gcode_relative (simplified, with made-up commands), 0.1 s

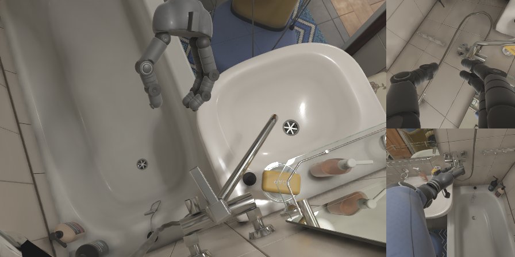R 788 -28 1285, 86 26 -44, -46 77 -45, 50, tips 0 -39 177, 15 33 178, -15 33 178. Camera 945 81 1880, -19 -9 -98, -41 91 -1

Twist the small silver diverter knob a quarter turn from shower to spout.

G91 G1 X2.3 Y0.4 Z-6.8 A7.5 B2.3 C-2.1 S39.2
M100 (thumb) 0.0 9.5 -2.0
M100 (index) 0.0 -5.9 -2.0
M100 (middle) 0.0 -6.0 -2.0
